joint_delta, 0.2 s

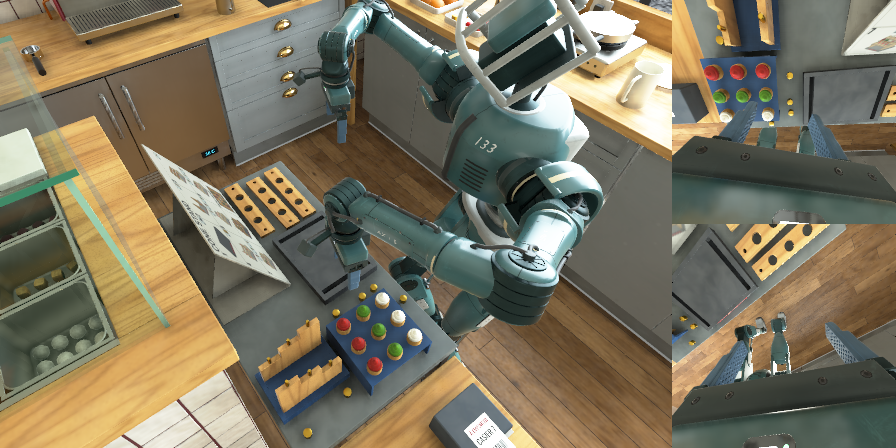R joints 118 60 -95 120 -68 99 -119, 363 -236 269, 0 0 -100, 0 -100 0, 110. L joints 120 39 -114 104 112 -81 64, 443 168 215, 0 0 -100, 11 -99 0, 73. Torso joints 415. Base. Camera 574 653 966, -14 -62 -77, -97 24 -1

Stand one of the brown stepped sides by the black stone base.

R491591489526467515435500 L478491472412489510468463 T499 B500500500
